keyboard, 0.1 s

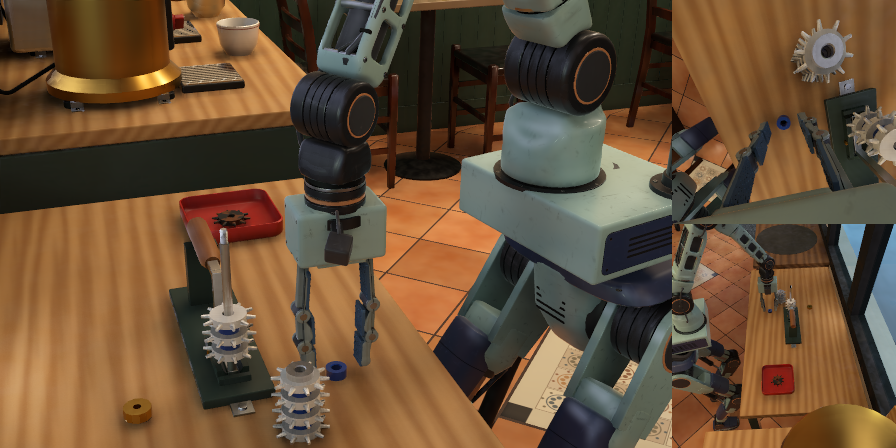R -3 557 868, 0 100 0, -95 0 -30, 50. Base. Camera 592, 0 42 91, 100 0 0

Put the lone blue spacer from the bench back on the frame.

> f3
